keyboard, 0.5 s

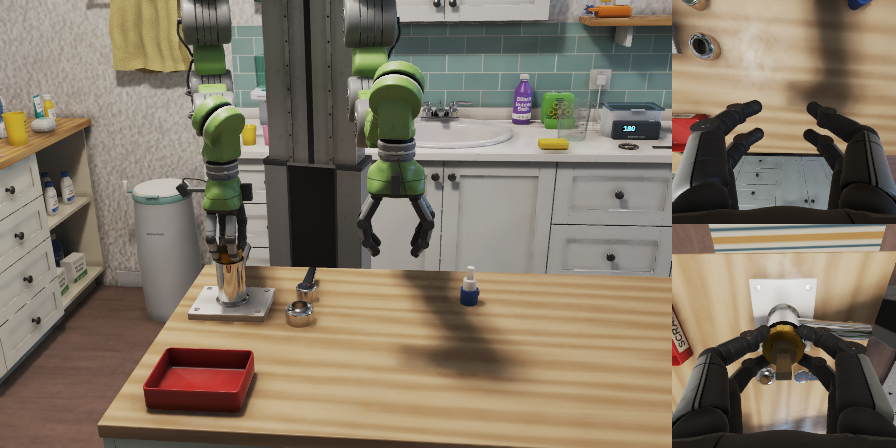R -216 510 1200, 0 100 0, 9 0 100, 27, tips 19 -22 145, 18 21 146, -18 22 145, -18 -23 146. L 91 435 1036, 0 100 0, 99 0 -10, 49, tips 18 33 147, 18 -33 147, -18 -33 147, -18 33 147. Base. Camera 633, -1 36 93, 100 2 0

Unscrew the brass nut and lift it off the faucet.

R> q57 x15
